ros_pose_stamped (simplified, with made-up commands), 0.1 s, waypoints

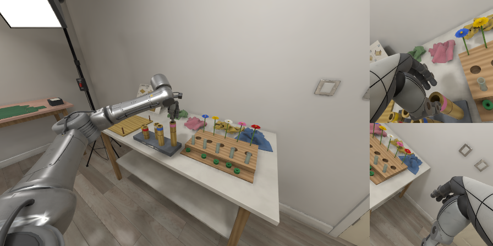R 412 -381 372, 0 0 -100, 100 0 0, 104, tips 9 -10 133, 25 112 135, 7 113 135, -11 113 131. L 730 324 221, 1 -1 -100, -99 -14 -1, 33, tips 15 -26 133, 26 -75 135, 7 -76 135, -11 -43 71. Base. Head 21 27. Camera 139 32 520, 83 32 -45, 36 -93 0
right_pose: {position: {x: 0.4121, y: -0.3812, z: 0.3716}, orientation: {x: -0.707, y: -0.707, z: 0.000, w: 0.001}}
right_gripper: {position: 0.1037}
right_thumb: {thumb_x: 0.0088, thumb_y: -0.0100, thumb_z: 0.1331}
right_index: {index_x: 0.0249, index_y: 0.1122, index_z: 0.1349}
right_middle: {middle_x: 0.0065, middle_y: 0.1127, middle_z: 0.1353}
right_ring: {ring_x: -0.0114, ring_y: 0.1131, ring_z: 0.1314}
left_pose: {position: {x: 0.7296, y: 0.3241, z: 0.2208}, orientation: {x: 0.755, y: -0.656, z: 0.007, w: 0.002}}
left_gripper: {position: 0.0333}
left_thumb: {thumb_x: 0.0146, thumb_y: -0.0263, thumb_z: 0.1334}
left_index: {index_x: 0.0256, index_y: -0.0753, index_z: 0.1348}
left_middle: {middle_x: 0.0068, middle_y: -0.0762, middle_z: 0.1347}
left_ring: {ring_x: -0.0106, ring_y: -0.0435, ring_z: 0.0706}
base: {forward: 0.0000, left: 0.0000, turn_left: 0.000}
head: {pan: 0.364, tilt: 0.466}

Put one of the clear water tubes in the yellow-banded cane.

right_pose: {position: {x: 0.4126, y: -0.3812, z: 0.3714}, orientation: {x: -0.707, y: -0.708, z: 0.000, w: 0.001}}
left_pose: {position: {x: 0.7435, y: 0.2939, z: 0.2084}, orientation: {x: 0.755, y: -0.656, z: 0.001, w: 0.003}}
left_gripper: {position: 0.0341}
left_thumb: {thumb_x: 0.0142, thumb_y: -0.0250, thumb_z: 0.1342}
left_index: {index_x: 0.0256, index_y: -0.0754, index_z: 0.1348}
left_ring: {ring_x: -0.0106, ring_y: -0.0435, ring_z: 0.0714}
base: {forward: -0.0002, left: 0.0003, turn_left: 0.000}
